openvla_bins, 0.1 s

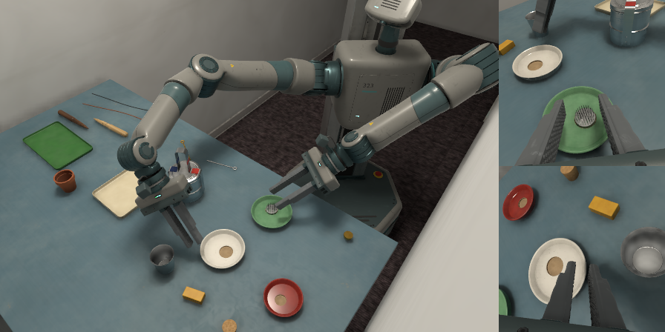R -143 189 904, 46 84 30, -88 39 26, 18. L 79 88 999, -80 54 27, -24 -69 68, 47. Camera 836, -1 -70 -71

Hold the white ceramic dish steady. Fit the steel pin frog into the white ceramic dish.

128 128 128 128 128 128 37 128 128 128 128 128 128 94
